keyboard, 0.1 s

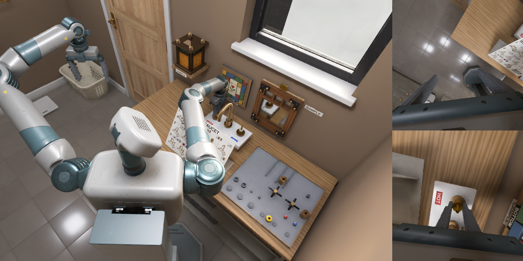R 162 1164 1095, 0 100 0, 62 0 78, 31. L -493 765 942, 0 100 0, 100 0 -2, 128. Base. Camera 1279, 2 78 63, 100 -2 0

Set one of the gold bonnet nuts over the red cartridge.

R> x31
